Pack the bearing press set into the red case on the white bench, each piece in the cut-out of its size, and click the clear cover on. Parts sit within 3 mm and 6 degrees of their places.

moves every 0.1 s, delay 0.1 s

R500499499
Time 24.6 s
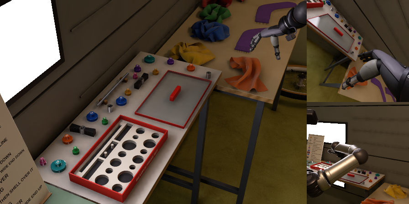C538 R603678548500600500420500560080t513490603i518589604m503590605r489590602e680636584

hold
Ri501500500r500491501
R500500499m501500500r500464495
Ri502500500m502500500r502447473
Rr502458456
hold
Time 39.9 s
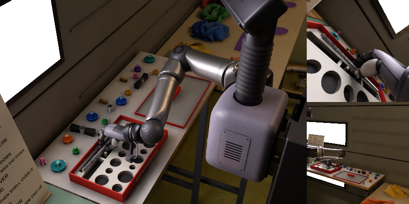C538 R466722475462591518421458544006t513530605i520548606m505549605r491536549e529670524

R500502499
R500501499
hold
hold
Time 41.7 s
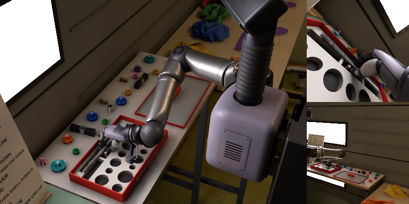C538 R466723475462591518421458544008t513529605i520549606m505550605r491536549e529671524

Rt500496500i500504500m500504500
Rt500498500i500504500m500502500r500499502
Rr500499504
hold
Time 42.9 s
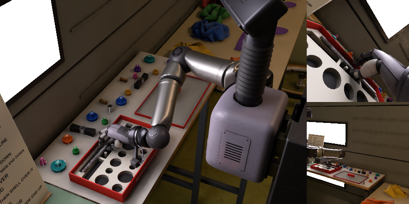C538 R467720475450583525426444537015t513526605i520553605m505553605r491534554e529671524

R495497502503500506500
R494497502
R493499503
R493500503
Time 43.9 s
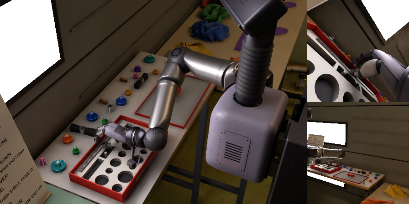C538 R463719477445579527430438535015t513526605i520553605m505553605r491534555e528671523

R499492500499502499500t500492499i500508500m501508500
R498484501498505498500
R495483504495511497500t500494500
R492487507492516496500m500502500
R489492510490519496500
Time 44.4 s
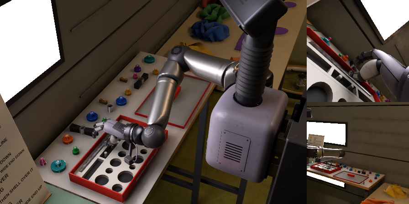C538 R463716478448580528431441540029t513519604i520560605m506560605r491534555e527669523

R487494512490520495500e494508492
R487496513490521495500
R488497513490521495500
R488498513490521495500
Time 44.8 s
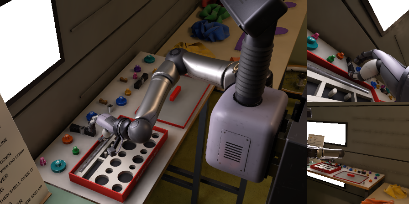C538 R459714482459586529440450562030t513518605i520561605m505561605r491534555e525671520

R487498513490521495500
R487498513490521495500
R487499513489521495500
R488499513489521495500e490497489
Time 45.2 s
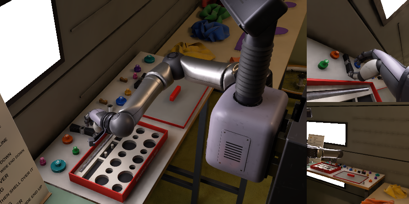C538 R455714487472592527455462581030t513518605i520561605m505561605r491534555e522673517

R488499514490521495500e488489488
R488499513490521495500e487484487
R488500513490520495500e487480487
R488501513490520495500e489480487
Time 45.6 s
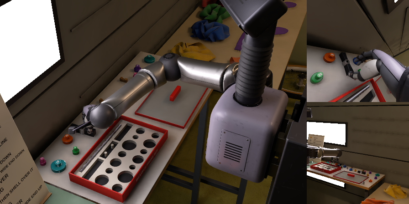C538 R451714491484596521475476594030t513518605i520561605m505561605r491534555e518670512

R488501514490521496500e488480485
R488502514489521496500e489483484
R489504513490521495500e489486481
R490506511490520495500
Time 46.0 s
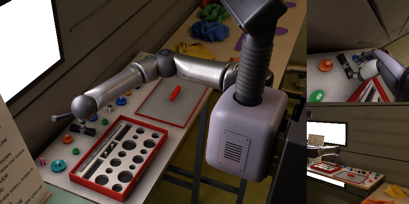C538 R447715496493599511498488599030t513518605i520561605m505561605r491534555e514664507

R492509509491519496500
R495507505493514497500
hold
hold
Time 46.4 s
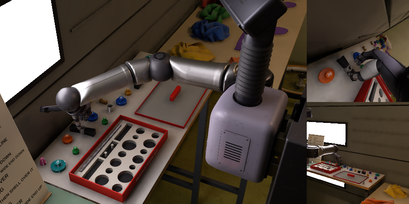C538 R444718499500600501520499598030t513518605i520561605m505561605r491534555e510664500

hold
hold
R501501501
R501504502
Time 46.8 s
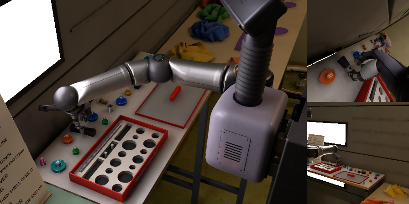C538 R444718499501600500522500597030t513518605i520561605m505561605r491534555e510664500

R501507502
R501510501
R501513499
R501514499
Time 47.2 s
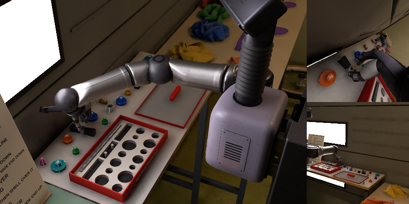C538 R444721500501600500522500597030t513518605i520561605m505561605r491534555e510665500

R501510499
hold
hold
hold
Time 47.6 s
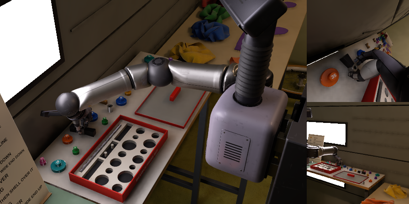C538 R444724500501600500522500597030t513518605i520561605m505561605r491534555e510667499

hold
Rt500507500i500496500m500495500
hold
Rt500506500i500496500m500495500
Rt500500499i500496500m500495500
Rt500499500i500496500m500495500
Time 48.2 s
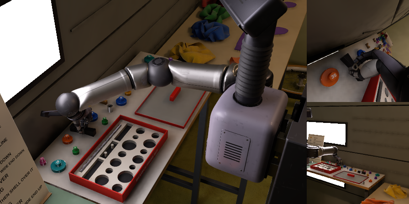C538 R444724500501600500522500597020t513524605i520557605m505556605r491534555e510667499

Ri500496500m500499500
Ri500496500m500501500
Ri500496500
Rt500504499i500499500m500497499
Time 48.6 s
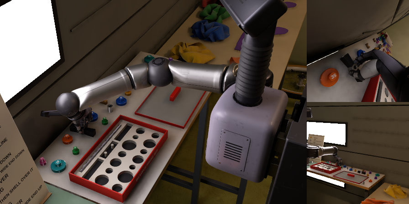C538 R444724500501600500522500597019t513522605i520553605m505554606r491534555e510667499

Rt501509498i499498499m500495498r500500498
R500494499500499500500t501506498i499499499m500496499
R500484499500498500500t501506499r500500497
R501475497501494500500i500497499
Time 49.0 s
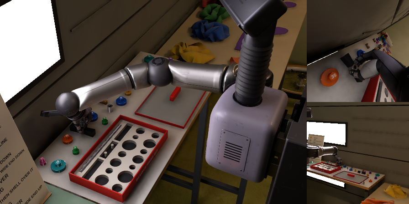C538 R444723500501600500522500598016t513524604i520553605m506553605r491534554e510667499

R503471493502488500500t500507499r500500498
R505473487502482500500t500508498i500496499m499496498r500500498
R507477481503479500500i499496499r500500498
R509483476503478499500t500509497m500495498r500500498e506479510
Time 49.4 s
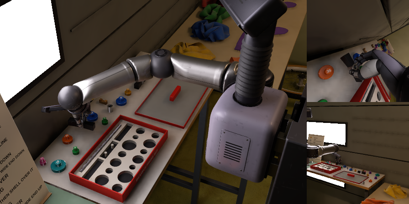C538 R445715498500600502507498600016t513524605i520553605m505553605r491534551e512662503

R510488473503478499500t500510497i499495498r500501498
R510492470503478499500r500501498
R510496470503478499500t500509498r500501498
R510497470502478499500
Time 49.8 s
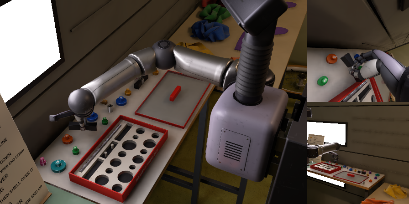C538 R448711489500600506481494598015t513524604i520552605m506552605r491535549e513656506

R510498470502478499500
R511498470503479499500i499496499r500501499
R511499469503478499500
R511499469503478499500
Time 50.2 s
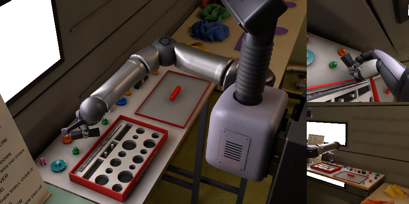C538 R451711479499600509456492590015t512524605i520552605m506552605r491536547e514653507

R510499470502478499500
R510500470502478499500
R510500470503478499500
R511500470503478499500
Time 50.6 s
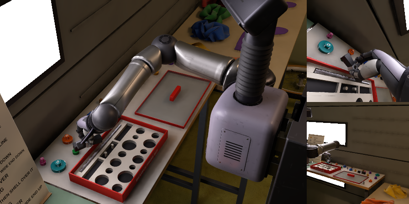C538 R454711469498599512434490575015t512524605i520553605m506552605r491536547e514651506

R511501470503478499500
R511504470502479499500e498502496
R510507471502478499500
R509511475502479500500
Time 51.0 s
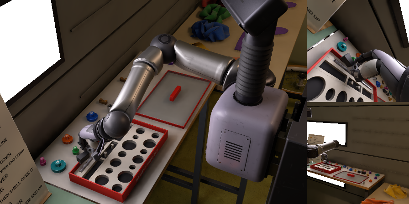C538 R458712459495599514417488555015t512524605i520553605m506552605r491536547e513650505

R507514481502480500500
R505514487502485500500
hold
hold
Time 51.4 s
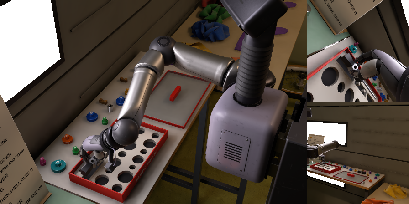C538 R460716453492599515407487536015t512524605i520553605m506552605r491536547e513651504

hold
hold
hold
hold
R500500500
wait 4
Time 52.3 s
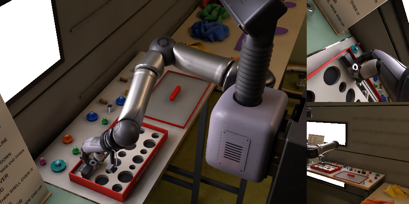C538 R460717452492598515407487534015t512524605i520553605m506552605r491536547e513651504

R500500500502498499500
R500500501504497498500
R500501501505496498500
R500502501505496498500
R500503500
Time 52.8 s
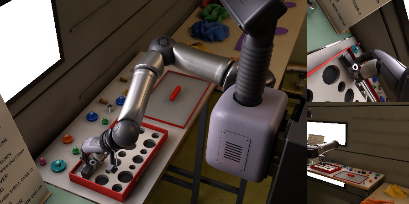C538 R460717453493598519406488531015t512524605i520553605m506552605r491536547e512651504

R500505499
R500505499
R500505499
R500503498
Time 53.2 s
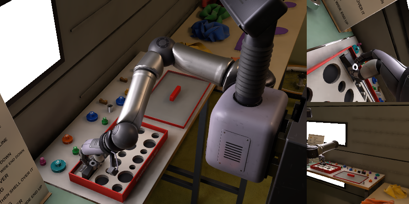C538 R459719453494598521405488529015t512524605i520553605m506552605r491536547e512651503

R500502496
R500501498496500498500
R499502501490500496500
R498503503488500495500
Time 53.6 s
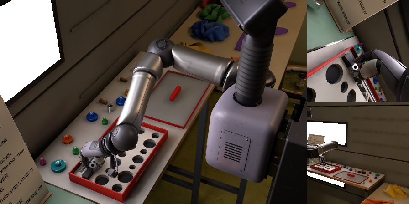C538 R459720452495598520405489529015t512524605i520553605m506552605r491536547e512652502

R499504503490500496500
R499504502493500497500
R500503501495500497500
R500502500
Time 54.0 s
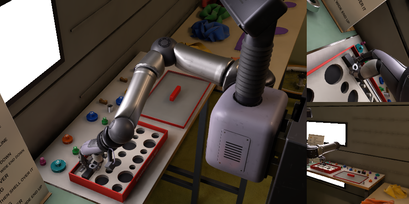C538 R459721453500600508405497530015t512524605i520553605m506552605r491536547e514654507

hold
hold
Rt500508498i500497499m499495498
Rt500504499i500499500m500498499
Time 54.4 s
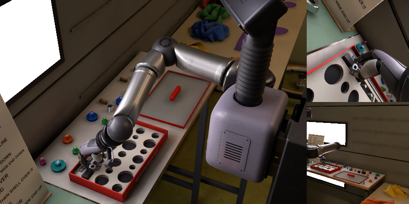C538 R459722453501600506404500530015t512524604i520553605m506552605r491536547e515654508

Rt500499500i500501500m500501500
Rt500498500i500502500m500502500
Rt500497500i500503500m500503500
Rt500495500i500504500m500503500
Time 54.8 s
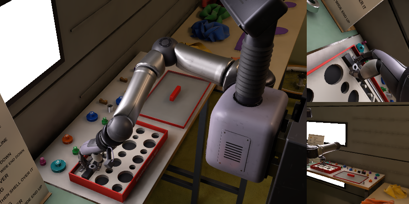C538 R459722453501600505404500530018t512524604i520554605m505555605r491536547e515654508

Rt500494500i500506500m500505500r500499503
Rt500494500i500507500r500499504
Ri500506501r500499504
Rt501497500i500505501r500499505
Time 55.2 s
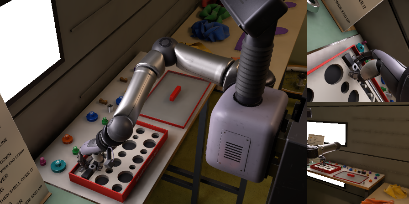C538 R459722453501600506404500530029t512518604i520560605m505559605r491535550e515654508

Rm500501500r500499504
R499494500t500501500r500499503
R498486500r500500502
R488479502499497500500i500501500e503492503
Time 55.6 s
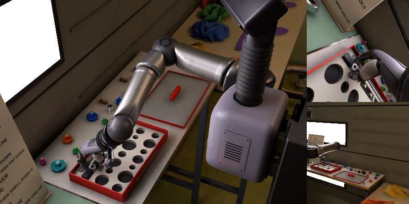C538 R459721453501600506404500530032t513517604i520563606m505560605r491534555e515654508

R474476505499494500500t500501500i500497500e502494502
R460481508498492500500e500500500
R450488510497491501500i500497500
R448497510497491501500
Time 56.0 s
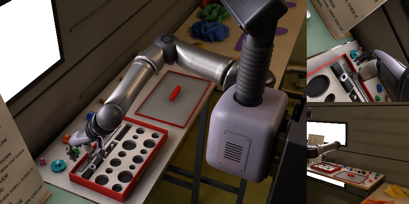C538 R449714455501600504403500523030t513518604i520561606m505560605r491534555e515652509

R450504509497491501500
R461509507498493501500
R474512505498494501500
R486511502
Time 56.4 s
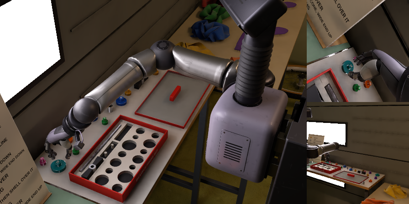C538 R434716458501600501401501514029t513518604i520560606m505560605r491534555e513655505

hold
hold
hold
hold
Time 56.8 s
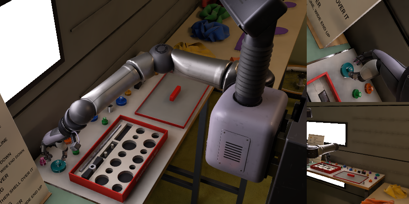C538 R431718459500600500401500511029t513518604i520560606m505560605r491534555e512657503

hold
R501507500
R501513500
R501516500
R501513500
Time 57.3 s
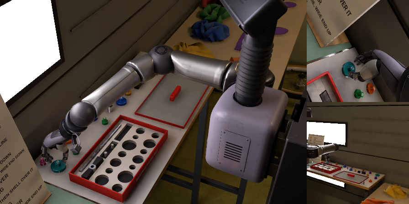C538 R431721459500600500401500511029t513518604i520560606m505560605r491534555e512658503

R501508499
hold
hold
hold
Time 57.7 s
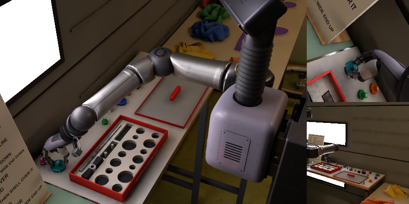C538 R431724459500600500401500511029t513518604i520560606m505560605r491534555e511660503

Rt500503500i500495500m500496500
Rt500504500i500494500m500495500
Ri500494500m500495500
Rt500504500i500494500m500495500
Ri500494500m500495500
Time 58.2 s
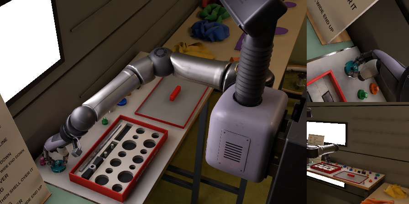C538 R431724459500600500401500511020t513522604i520554606m505555605r491534555e511660503

Rt500504501i500494500m500495500
Rt500499500i500493499m500499499
Rt500503499i500497499m500498499
Rt501508497i499497498m500497498r500500498
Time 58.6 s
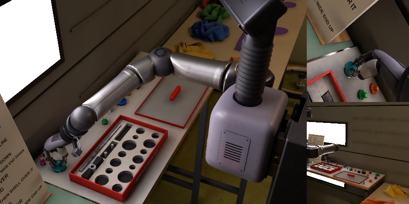C538 R431723459500600500401500511015t512522605i520548606m505552605r491534555e511660503

Rt501506498i499500499m500498499
R501498500t501506499i499498500m500497500r500500497
R501488499
R503477499500498500500t500505499i500497499r500500498
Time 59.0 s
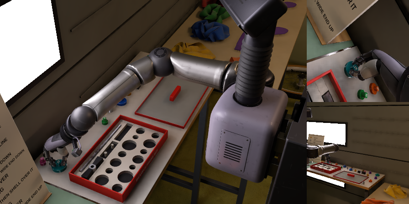C538 R431723459500600500401500511014t513524604i520549606m505552605r491534553e511660503

R516466495500494500500r500501498e508483514
R532463491500490500500e515481524
R548470488500488500500t500506499m500497498
R558482485500487500500t500507498m500496498r500500499
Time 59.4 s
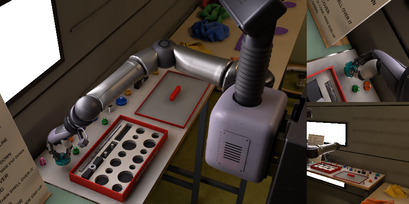C538 R437713457500600500400500504014t513524604i520548605m506552606r491535551e514655507

R564492483500487500500t500508498i499497499r500500498
R567497482500486500500
R568499482500486499500e520495522
R567501483500486499500r500501499e518500519
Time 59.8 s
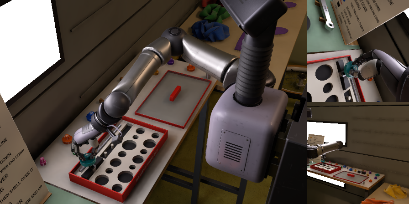C538 R458710452499600500401499488013t513524604i520548605m506552605r491535549e521650516

R563506484500487499500
R557512485500488499500
R543518488500490499500
R527520492500492499500
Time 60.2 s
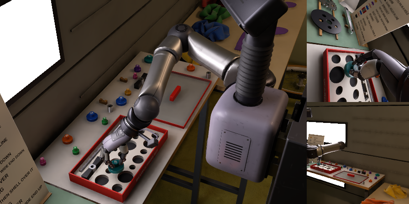C538 R479712447500600500404500474013t513524604i520548605m506552606r491536548e527650522

R513515496
hold
hold
hold
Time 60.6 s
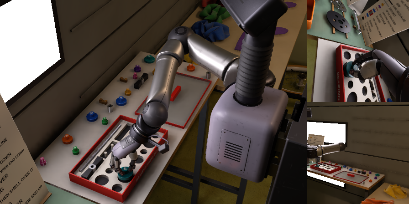C538 R484717446500600500405500468013t513524604i520548605m506552606r491536548e527653523

hold
R500500498501500501500
R500502498503500503500
R501504497504500504500
R501505498
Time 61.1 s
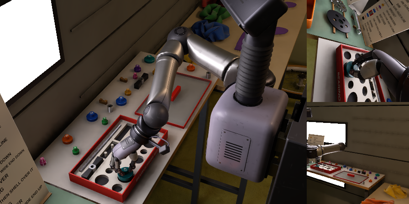C538 R484718445498600502405499468013t513524604i520548605m506552606r491536548e527653523

R501506499
R500507499
R500507499
R500507499e499508499
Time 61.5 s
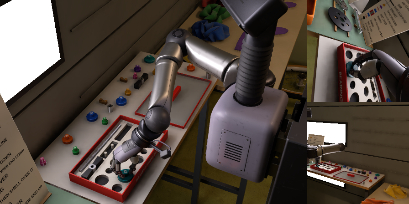C538 R484720445497600504405498468013t513524604i520548605m506552606r491536548e526654522

R500505499
hold
hold
hold
